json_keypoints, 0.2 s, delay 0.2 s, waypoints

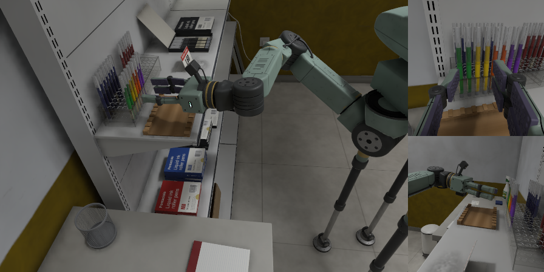R 836 -102 323, 86 -50 -12, -51 -86 1, 46. Base. Camera 786 532 728, -8 -73 -68, -98 17 -7
{"arm": {"points": [733.4, -41.5, 337.3, 852.8, -73.6, 322.6, 819.5, -130.3, 323.5]}, "base": [0.0, 0.0, 0.000]}

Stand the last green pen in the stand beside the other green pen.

{"arm": {"points": [678.7, -102.1, 353.9, 802.1, -103.3, 333.1, 781.2, -170.7, 332.9]}, "base": [-0.1, -0.3, 0.000]}
